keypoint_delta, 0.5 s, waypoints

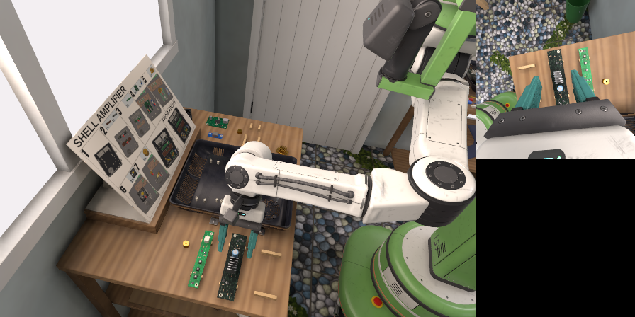R 38 663 338, -10 90 -43, -98 -1 21, 59. Base. Camera 778, 5 72 69, 100 -7 0

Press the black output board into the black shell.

R499593503502499500501500499 B500500500
